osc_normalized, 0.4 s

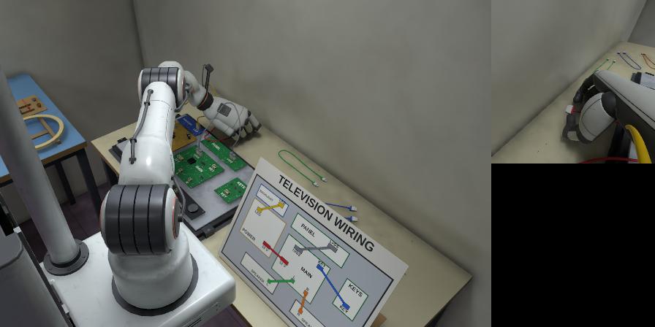R 679 487 3, 49 17 -86, 34 -94 1, 18, tips 24 39 155, 24 95 157, 9 61 105, -14 57 94, -30 55 84. Base. Camera -111 -494 967, 47 58 -67, 78 -63 0

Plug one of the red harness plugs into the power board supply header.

[0.024, 0.011, -0.033, 0.000, 0.000, 0.000, 0.74, 0.000, 0.000, 0.000, 0.000, 0.000, 0.000, 0.000, 0.000, 0.000, 0.000, 0.000, 0.000, 0.000, 0.000, 0.000, 0.000, 0.000, 0.000]
